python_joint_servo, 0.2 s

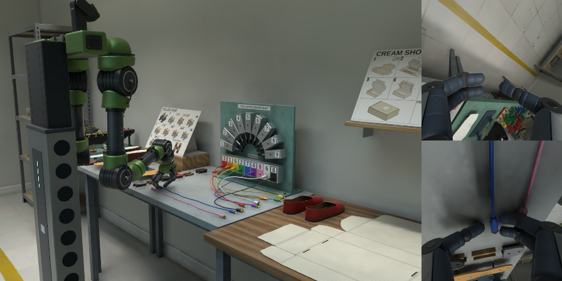R joints -24 -12 118 3 -71 -154, 390 -30 5, -16 28 -94, -99 -8 15, 22, tips 0 -20 129, 12 19 131, -12 19 131. L joints 69 0 121 -45 -69 -132, 142 703 141, -13 45 -88, -45 76 46, 23, tips 0 20 130, 12 -19 130, -12 -19 130. Torso joints 597. Base. Camera -634 -1623 564, 64 75 -17, 76 -65 -1
right.servo_j([-0.414, -0.201, 2.063, 0.044, -1.247, -2.679])
right.gripper.move(0.022)
right.move_thumb(0.000, -0.020, 0.129)
right.move_index(0.012, 0.019, 0.131)
right.move_middle(-0.012, 0.019, 0.131)
left.servo_j([1.210, -0.008, 2.113, -0.792, -1.201, -2.307])
left.gripper.move(0.023)
left.move_thumb(0.000, 0.020, 0.130)
left.move_index(0.012, -0.019, 0.130)
left.move_middle(-0.012, -0.019, 0.130)
torso.move(0.597)
base.move(0.000, 0.000, 0.000)

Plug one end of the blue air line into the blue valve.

right.servo_j([-0.407, -0.205, 2.055, 0.047, -1.240, -2.686])
right.move_thumb(0.000, -0.021, 0.130)
right.move_index(0.012, 0.020, 0.131)
left.move_thumb(0.000, 0.021, 0.130)
left.move_index(0.012, -0.020, 0.130)
left.move_middle(-0.012, -0.020, 0.130)
